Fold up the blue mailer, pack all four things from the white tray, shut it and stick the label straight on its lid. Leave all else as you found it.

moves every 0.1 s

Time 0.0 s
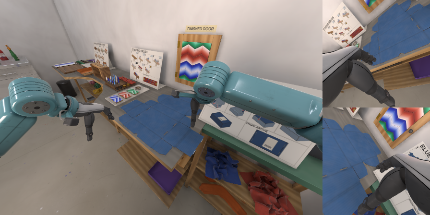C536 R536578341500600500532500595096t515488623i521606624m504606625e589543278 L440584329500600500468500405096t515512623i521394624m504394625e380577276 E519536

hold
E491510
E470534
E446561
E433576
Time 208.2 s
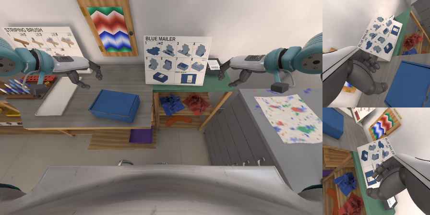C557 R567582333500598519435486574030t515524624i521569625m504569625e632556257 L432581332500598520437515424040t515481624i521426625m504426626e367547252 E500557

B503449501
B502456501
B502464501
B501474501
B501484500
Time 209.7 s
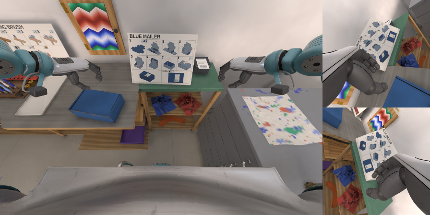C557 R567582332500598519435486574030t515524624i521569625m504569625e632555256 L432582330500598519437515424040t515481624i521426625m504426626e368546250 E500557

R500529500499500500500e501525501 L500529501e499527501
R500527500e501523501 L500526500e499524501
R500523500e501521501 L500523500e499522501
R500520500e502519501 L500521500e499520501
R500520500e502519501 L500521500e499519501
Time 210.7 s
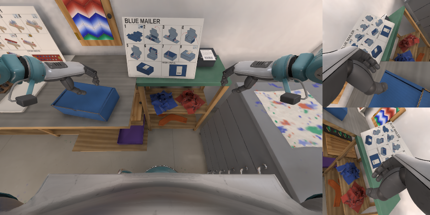C557 R567581325500598519435485574030t515524624i521569625m504569625e634555250 L432580323500598520437515424040t515481624i521426625m504426626e367547244 E500557

hold
L500502500
hold
R503503516506504503500
R507505541515511508500
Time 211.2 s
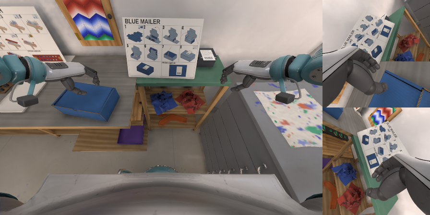C557 R568582330498597525439479576030t515524624i521569625m504569625e634556250 L432581323500598520437515424040t515481624i521426625m504426626e367547244 E500557

R509508558521515511500
R510509564524517512500
R509508564524517512500
R509508563524517512500
R510509564525518512500
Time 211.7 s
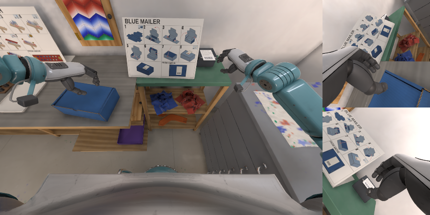C557 R572585366491576564472436572030t515524624i521569625m504569625e622579256 L432581323500598520437515424040t515481624i521426625m504426626e367547244 E500557

R510510564525518512500
R508513559522516511500
R506516553519514509500
R502523540513510506500
R499530525
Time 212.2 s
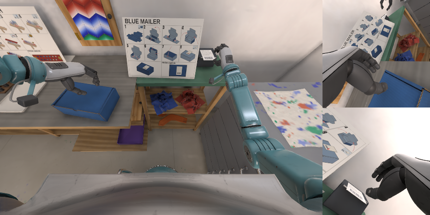C557 R576593393498551586499414551030t515524624i521569625m504569625e587602269 L432581323500598519437515424040t515481624i521426625m504426626e367547244 E500557

R500532515502502500500
R501531513
R499524509
R499511504
hold
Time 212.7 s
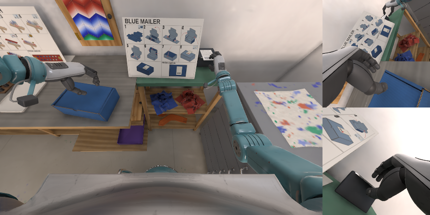C557 R576604398499550586499414550030t515524624i521569625m504569625e579602273 L432581323500598519437515424040t515481624i521426625m504426626e367547244 E500557

hold
hold
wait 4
R500502506
R500504512
R499503514500500501500
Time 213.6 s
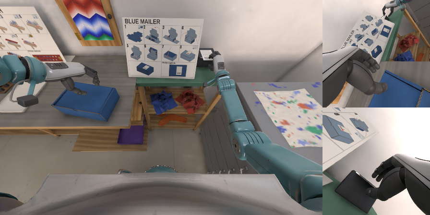C557 R576605400499550586499414550030t515524624i521569625m504569625e578601275 L432581323500598520437515424040t515481624i521426625m504426626e367547244 E500557

R500501513
R500500513
R500500512
R500500507
R500500502
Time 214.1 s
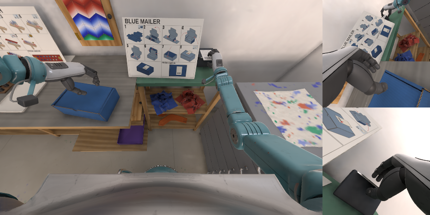C557 R576606406498550586500414550030t515524624i521569625m504569625e576596282 L432581323500598519437515424040t515481624i521426625m504426626e367547244 E500557

hold
hold
Rt500504500i500498500m500498500
Rt500506500i500496500m500495500
Ri500496500
Rt500505500i500496500m500495500
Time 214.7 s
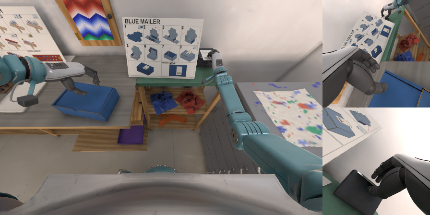C557 R575605406498550586500414550021t515530624i521566625m504565625e576596282 L432581323500598519437515424040t515481624i521426625m504426626e367547244 E500557

Rt500504500i500496500m500495500
Rt500504500i500496500m500495500
Rt500504500i500495500m500495500
Rt500504500i500495500m500495500
Rt500504500i500495500m500495500
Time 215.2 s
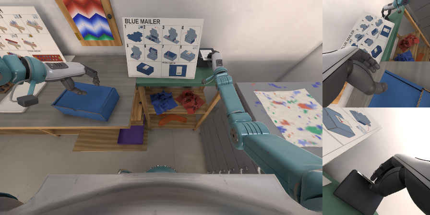C557 R575605406498550586500414550008t515536624i521559625m504557625e576596282 L432581323500598519437515424040t515481624i521426625m504426626e367547244 E500557

Rt500504500i500495500m500495500
Rt500505500i500495500m500497500
Rt500505500i500495500m500500499
Rt500506500i500497500
Rt500505498i500497498m500497498
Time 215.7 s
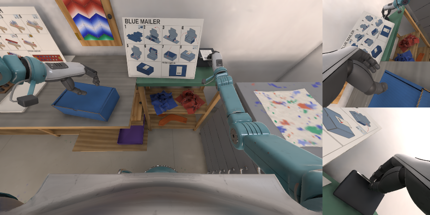C557 R576605406498550587500413550002t515539626i521555626m504556625e576596282 L432581323500598520437515424040t515481624i521426625m504426626e367547244 E500557

Rt501509496i499494497m500495499
Rt501511495i499491496m500494498
hold
hold
R500498500
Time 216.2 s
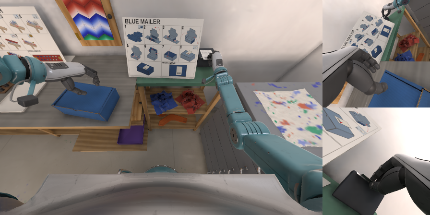C557 R576605407499550587500413550000t515541624i521554625m504555625e576596282 L432581323500598520437515424040t515481624i521426625m504426626e367547244 E500557

R500494500
R500491500500500500500
R500489499
R500487498
R500485498
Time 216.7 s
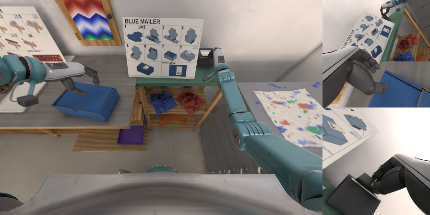C557 R576600406499550587500413550000t515542623i521553625m504553625e578596281 L432581323500598519437515424040t515481624i521426625m504426626e367547244 E500557

R500478498
R500471495
R500469485
R501471474
R500474464
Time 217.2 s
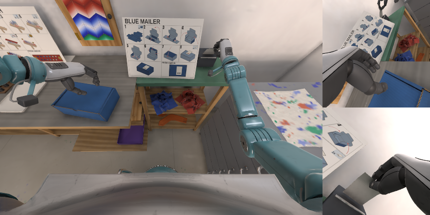C557 R576584398499550587500413550000t515542623i521553625m504553625e584598276 L432581323500598519437515424040t515481624i521426625m504426626e367547244 E500557

R500476457
R500478454
R500478453
R494480454501500500500
R485484456502500500500
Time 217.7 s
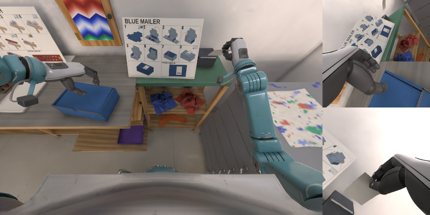C557 R574573373499549587500413549000t515542623i521553625m504553625e592604259 L432581323500598519437515424040t515481624i521426625m504426626e367547244 E500557

R469492458503500500500
R455498459505500500500
R448501459506501500500e453522468
R447501459506501500500e460515467
R446501459506501500500e469510467
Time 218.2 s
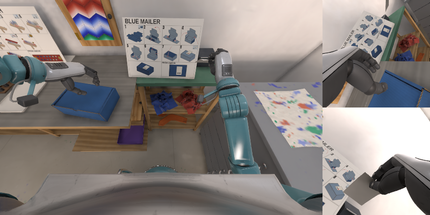C557 R549572350499541591500409541000t515542623i521553625m504553625e575615243 L432581323500598519437515424040t515481624i521426625m504426626e367547244 E500557

R450501462505500500500e475506470
R469501477503500500500e486503482
R489500493e496500494
Re501500500
hold
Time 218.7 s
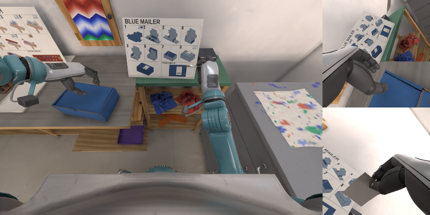C557 R538572342500538593500407538000t515542623i521553625m504553625e568616235 L432581323500598519437515424040t515481624i521426625m504426626e367547244 E500557

R499500500
R499495499t500507497i500492497m500497499e511495504 L500495500e500498499
R500487499e522485509 L500487499e501494499
R501480499501500500500e519477508 L500480499e502489499
R500475500e509476505 L500475499e502487500
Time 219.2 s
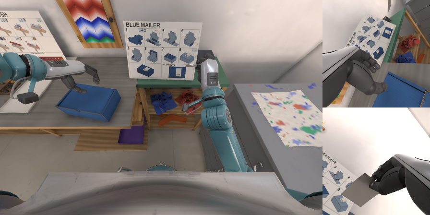C557 R538570344500537593500407537000t515541623i521552625m504553625e574616240 L432580325500598520437515424040t515481624i521426625m504426626e367550246 E500557

R500473500e503477504 L500472500501500500500e503487501
R500477500e501478502 L500476500e502487501
R500480500e501479500 L500480500e502487501
R500481500e500479499 L500482500e502487501
R500480501e500479499 L500481501e503486501
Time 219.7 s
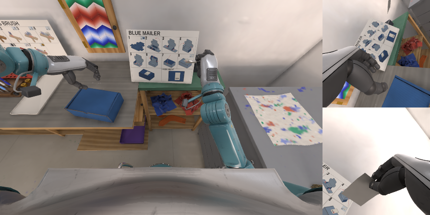C557 R538569347500537593500407537000t515541623i521552625m504553625e575614244 L432579328500598520437516424040t515481624i521426625m504426626e368553250 E500557

R500481501e499479498 L500481501499500500500e503486501
R500484501e499479496 L500483500e503486500
R500490500e499482494 L500489500e502489499
R500496500e499491496
R500500501499500500500e500498499
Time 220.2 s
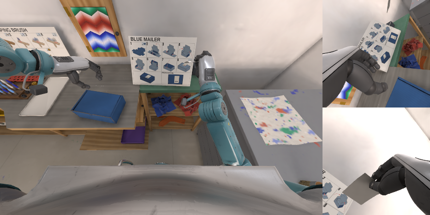C557 R538572351500537593500407537000t515541623i521552625m504553625e574615245 L432582331500598519437515424040t515481624i521426625m504426626e370556253 E500557

Re500501501
R500499500
L500499500
B500502500
B499507499
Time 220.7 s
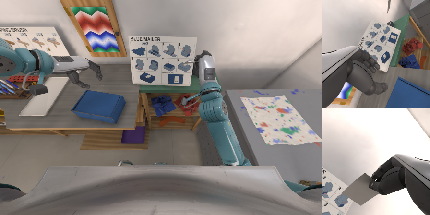C557 R538572351500538593500407538000t515541623i521552625m504553625e574615245 L432581332500598520437515424040t515481624i521426625m504426626e369556253 E500557

B497516497
B496526494
B495536493
B494545491
B492552490
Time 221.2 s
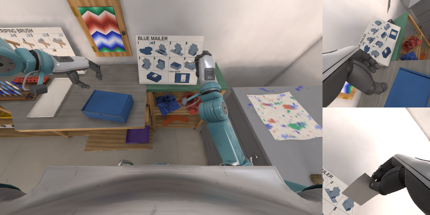C557 R538572351499538593500407538000t515541623i521552625m504553625e577615246 L432581331500598520437515424040t515481624i521426625m504426626e372556253 E500557

B492557489
B491561488
B491564487
B491565486
B491565487
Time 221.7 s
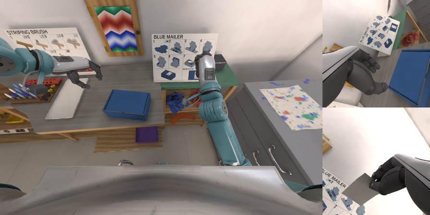C557 R538572351500538593500407538000t515541623i521552625m504553625e578615246 L432582332500598520437515424040t515481624i521426625m504426626e373556253 E500557

B491563487
B491559488
B492555489
B493549490
B494541492
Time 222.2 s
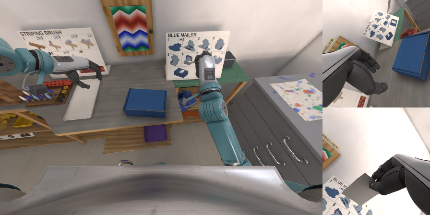C557 R538572351500538593500407538000t515541623i521552625m504553625e577615246 L432582332500598520437515424040t515481624i521426625m504426626e372556253 E500557

B495532493
B497523495
B498514497
hold
hold
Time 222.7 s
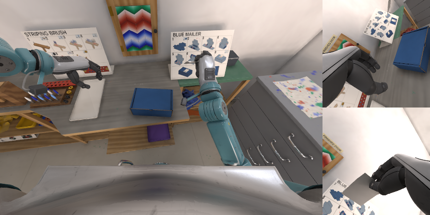C557 R538572351500538593500407538000t515541623i521552625m504553625e574615245 L432582332500598520437515424040t515481624i521426625m504426626e370556253 E500557

hold
hold
hold
hold
hold
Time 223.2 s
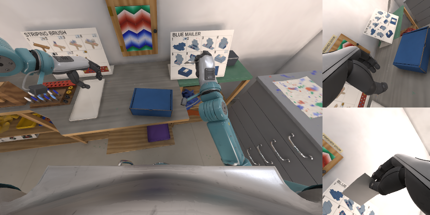C557 R538572351500538593500407538000t515541623i521552625m504553625e574615245 L432582332500598520437515424040t515481624i521426625m504426626e370556253 E500557

R479511497499501500500e489502500 L516514513498513502500
R457522495498502501500e480503501 L533528527497526503500
R448527495498503501500e479501506 L541534534496531504500
R449526494498503501500e483499513 L541533532496531504500
R450526492498503501500e482498517 L542532530497531504500
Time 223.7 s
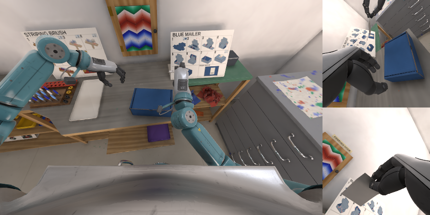C557 R516584347503541591504409540000t515541623i521552625m504553625e566615248 L450596345502599512408507461040t515481624i521426625m504426626e385571275 E500557

R450526492498503501500e473498512 L541532531497531504500
R450525493498502501500e466498505 L539532531497530504500
R452524493497502501500e470495510 L536530529498528504500
R462525494e481493518 L524520519499519503500
R473527496499501500500e491493520 L510508508
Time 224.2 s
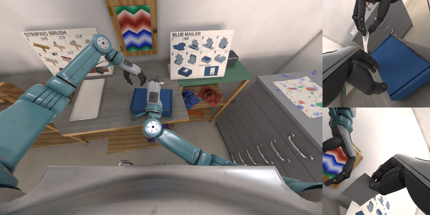C557 R492598344507543590507410543000t515541623i521552625m504553625e551613254 L467610358501600506400500506040t515481624i521426625m504426626e413572297 E500557

R484529498e499494519
R493528499499500500500e506495517
R500520500e506497511 L499500500
Re503499505
R500501500
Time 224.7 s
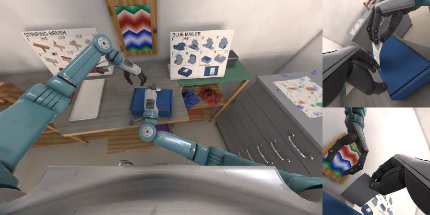C557 R490607343507544590507410543000t515541623i521552625m504553625e553611262 L467610359500600507400500505040t515481624i521426625m504426626e413572297 E500557

hold
hold
hold
hold
R501500500 L500500499
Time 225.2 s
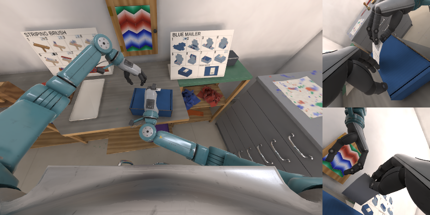C557 R490607343507544590507410543000t515541623i521552625m504553625e553611262 L467610359500600507400500505040t515481624i521426625m504426626e413572297 E500557

hold
hold
Rt501507498i499493497m501496499
hold
R500502500
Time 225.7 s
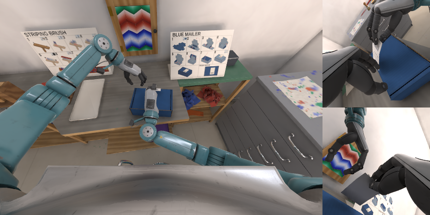C557 R490608343507544590507410544000t515541624i521552624m505553625e553611262 L467610358500600507400500505040t515481624i521426625m504426626e413572297 E500557

R500507501500501500500e498499503
R500512501500502500500e497498505
R500512501e498497506
R500511499e500498504
R500510496
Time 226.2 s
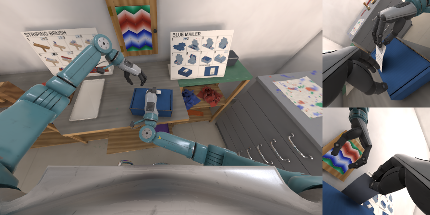C557 R490613343509544589508410543000t515541624i521552624m505553625e553610264 L467610358500600507400500505040t515481624i521426625m504426626e413572297 E500557

R500510495 L507502499
R499510493 L524507499
R499510492 L538511498
R500510493 L543513498
R500510493 L540514498
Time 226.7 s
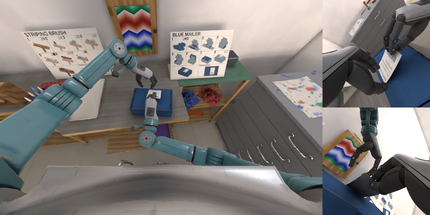C557 R490618340509544589508410543000t515541624i521552624m505553625e552611261 L481614358500600507400500505040t515481624i521426625m504426626e421574299 E500557

R499511493e499500500 L533516498
R499511494e499499503 L523518498
R500511496e499499503 L511521499
R500512496e499499503 L503520500
R500512496e498499503 L500516500
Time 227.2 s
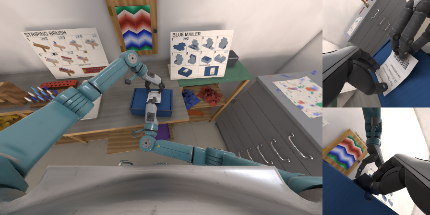C557 R490625337509544589508410543000t515541624i521552624m505553625e552611262 L491625357500600507400500505040t515481624i521426625m504426626e429578299 E500557

R499510497e498499502 L500512500
Re498499501 L500510500
R500501499 L500508500
Lt500499500
L499508500
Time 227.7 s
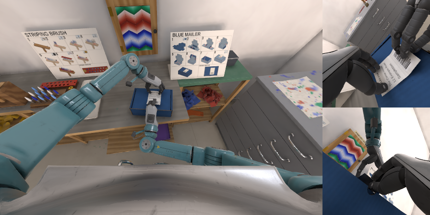C557 R490627337509544590508410543000t516540624i521552624m505552625e552610263 L492627358501600507400500505041t515482624i521427625m504426626e430579299 E500557

Li501498501
hold
Lt499498501
Li500497501
Rt500505499i499496499m500498499 Lt499497501
R500499500t500501500i500499500m500499500e501499503
Rt500499500i500501500m500501500e501499505 Li500496500
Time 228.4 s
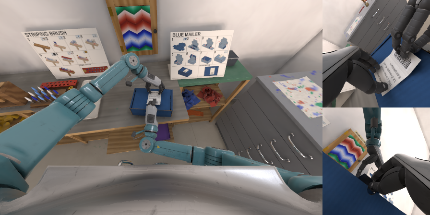C557 R490627337509544589508410543000t515540624i521552625m505553625e552610263 L491627358500600507400500505040t516481625i521427626m504426626e430578299 E500557

R500498501t500498500i500502500m500502500 Lt499498500
R500498501i500503500m500503500
R500498500t500498500i500503500m500503500 Lt498498499
R500498500t500492499i500508500m500509500
Rt500487499i500512500m500512500
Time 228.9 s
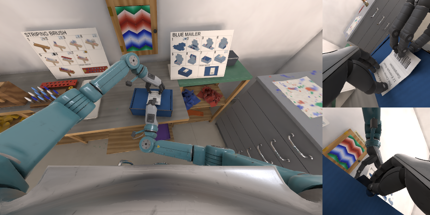C557 R490626336509544589508410543007t516535625i521556625m505557625e552610264 L491627358500600507400500505041t516481625i521425625m504426626e430578299 E500557

R500498500t500486499
Rt499487500i500507501
R500501498t499488500
R499502496
R499503495t499490500
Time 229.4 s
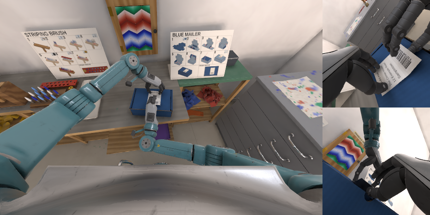C557 R490624337509544590508410543026t515526623i521567626m505567626e553610265 L491627358501600507400500505041t516481624i521425625m504426626e430579299 E500557

R499503493 Li500498500
R499503492t499490501 Lt497497500
R499503492
R499502492t499491501
R499502491
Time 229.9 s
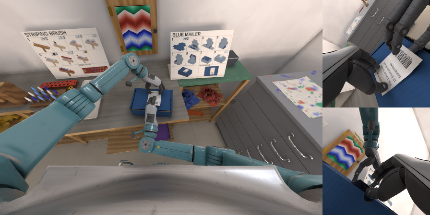C557 R490624335509544590508410543028t516524624i521567626m505567626e553610264 L491627357500600507400500505041t516481624i521425625m504426626e430578299 E500557

R499502490 Li499499501
R498502489499500500500t498493500
R498501489 Lt496498500i499500501
R498501489t498494500
R499500490
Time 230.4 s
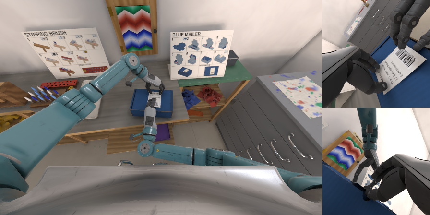C557 R489623331509544589508410543031t515522624i521567626m505567626e553611262 L492627357501600507400500505039t515479624i521424626m504426626e430579299 E500557

R500501494t499497501 Lt497500500i500501500
R500501496t499498501
Rt499499501 Lt497501500
Rt498500500 Li501501500
Lt498501500
Rt498501500 Li501502500
R500500499t498501500 Lt498501500
